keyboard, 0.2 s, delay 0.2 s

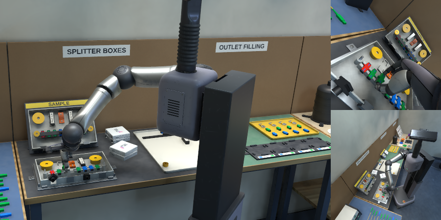R -327 806 1465, 0 100 1, -37 -1 93, 17, tips 13 19 105, 13 59 105, 6 38 53, -8 35 47. Base. Camera 857, 2 36 93, 100 -6 0

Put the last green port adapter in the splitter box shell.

> f3 w1 x15
